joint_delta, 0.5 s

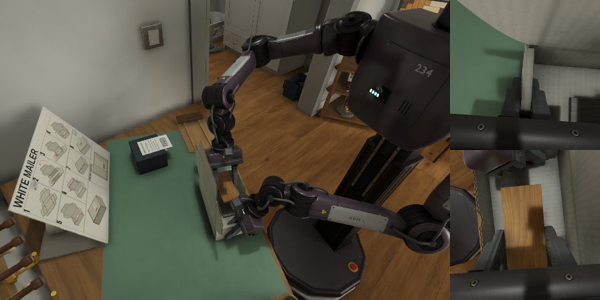R joints 59 45 -71 87 -68 -4 -135, 517 -146 869, 6 39 -92, 98 -19 -1, 49. L joints 23 9 -48 81 -3 -64 -136, 571 -17 806, 54 -9 -84, -16 -99 0, 9. Torso joints 768. Base. Camera 790 290 1529, -36 -61 -70, -89 45 6

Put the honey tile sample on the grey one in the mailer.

R462452459418573481427513 L502504491500509506502498 B500500500
